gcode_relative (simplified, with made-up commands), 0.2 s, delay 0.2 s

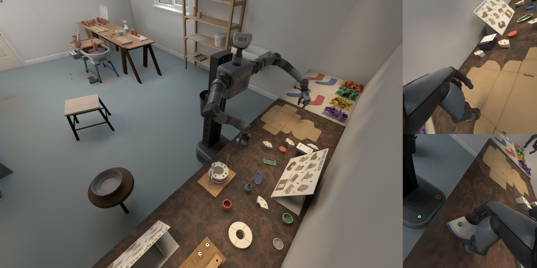R 359 -159 770, 1 -26 -97, 9 96 -26, 24, tips 17 19 123, 26 74 125, 6 44 74, -13 40 66. L 517 540 907, 3 -4 -100, -90 44 -5, 31, tips 16 -14 123, 26 -78 125, 6 -44 75, -13 -40 66. Base. Camera 788 -1113 1859, -48 50 -72, 69 72 4

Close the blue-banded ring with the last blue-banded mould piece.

T1 G91 G1 X0.0 Y0.0 Z0.0 A0.0 B0.0 C0.0 S1.5
T1 M100 (thumb) 0.7 11.6 -3.2
T1 M100 (index) -0.9 -10.5 -4.6
T1 M100 (middle) 0.0 0.0 -1.5
T1 M100 (ring) 0.2 0.3 -1.8
T2 G91 G1 X0.0 Y0.0 Z0.0 A0.0 B0.0 C0.0 S30.8
